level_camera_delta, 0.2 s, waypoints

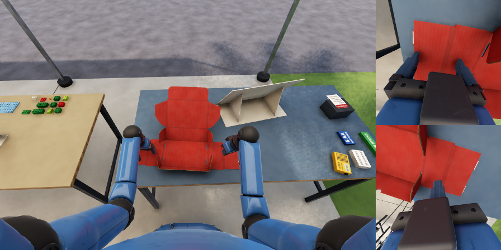R 186 764 386, -21 96 16, 92 14 37, 0. L -240 837 434, 1 99 14, 100 0 -7, 93. Base. Head 0 54. Camera 1634, 0 81 59, 100 0 0

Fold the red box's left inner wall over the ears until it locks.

R499501502500500500501 L500508499500501500501 B500500500 E501500
